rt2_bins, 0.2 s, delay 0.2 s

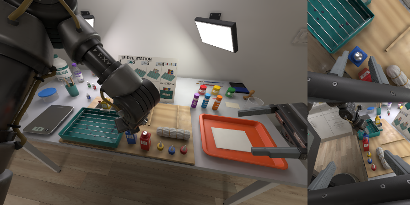R 355 -219 301, 13 90 -42, 99 -13 3, 110. L 457 149 135, 41 27 -87, 54 -84 0, 46. Camera 135 9 560, 76 8 -65, 11 -99 0

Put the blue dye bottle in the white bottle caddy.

0 128 128 128 128 128 128 0 129 128 126 128 128 128 147
